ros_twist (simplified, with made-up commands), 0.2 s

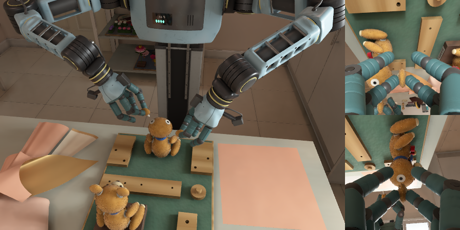R 435 -70 186, -2 59 -81, -100 5 6, 22, tips 18 -19 131, 19 19 131, -19 11 129, -19 -11 129. L 492 81 168, 3 -46 -89, 100 -4 5, 21, tips 19 19 131, 19 -18 131, -19 -11 129, -19 11 129. Base. Camera 991 93 676, -75 -9 -66, -11 99 0

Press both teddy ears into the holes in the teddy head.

right_twist: {linear: {x: 0.000, y: 0.000, z: 0.000}, angular: {x: 0.00, y: 0.00, z: 0.00}}
right_gripper: {position: 0.022}
right_thumb: {thumb_x: 0.000, thumb_y: 0.000, thumb_z: 0.000}
right_index: {index_x: 0.000, index_y: 0.000, index_z: 0.000}
right_middle: {middle_x: 0.000, middle_y: 0.000, middle_z: 0.000}
right_ring: {ring_x: 0.000, ring_y: 0.000, ring_z: 0.000}
left_twist: {linear: {x: -0.126, y: -0.052, z: 0.021}, angular: {x: -0.24, y: -0.03, z: -0.02}}
left_gripper: {position: 0.021}
left_thumb: {thumb_x: 0.000, thumb_y: 0.000, thumb_z: 0.000}
left_index: {index_x: 0.000, index_y: 0.000, index_z: 0.000}
left_middle: {middle_x: 0.000, middle_y: 0.000, middle_z: 0.000}
left_ring: {ring_x: 0.000, ring_y: 0.000, ring_z: 0.000}
cmd_vel: {linear: {x: 0.000, y: 0.000}, angular: {z: 0.00}}
